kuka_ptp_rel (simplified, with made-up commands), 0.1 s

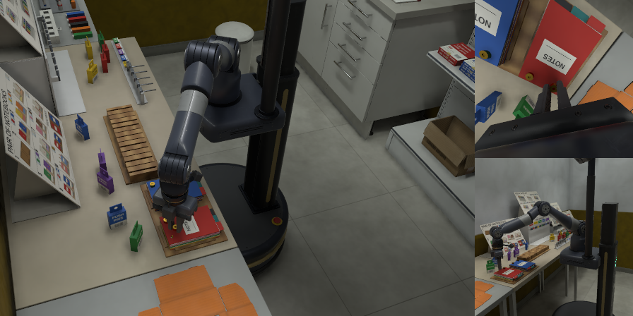R joints -58 67 39 0 74 -168, 396 542 67, 0 -1 -100, -72 69 0, 14. Torso joints 507. Base. Camera 652 1420 1182, -32 -66 -68, -92 38 7

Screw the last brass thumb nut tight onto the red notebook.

PTP_REL {A1 0.21, A2 1.50, A3 -2.31, A4 0.00, A5 0.83, A6 -0.21}
GRIP(0.0)
